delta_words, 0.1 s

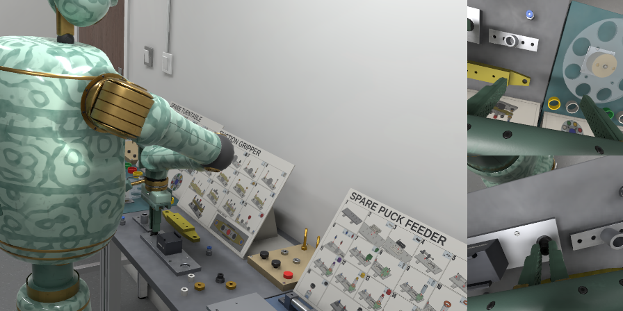R -182 700 1505, 0 100 0, -52 0 85, 12. L -229 595 1699, 0 100 0, -52 0 85, 110. Base. Camera 741, 2 30 96, 100 -7 0

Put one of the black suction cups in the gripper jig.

R down 5 near 1 close 2 L right 0
